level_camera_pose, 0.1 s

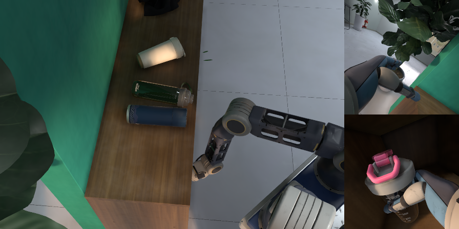R -36 1402 493, -40 38 -83, -90 -1 43, 77, tips 13 -6 104, 18 86 105, 3 82 106, -11 80 103. L -6 986 178, -56 14 82, 83 -1 56, 81, tips 13 10 103, 18 -89 104, 3 -89 105, -11 -90 102. Camera 1845, -1 85 53, 100 2 0
R491850373460538417410499543077t500500500i500500500m500500500r500500500 L499746295444514582583499556081t500500500i500500500m500500500r500500500

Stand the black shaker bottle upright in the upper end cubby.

R491851373460538417410499543064t500503500i500499501 L498746295444513582583499556081
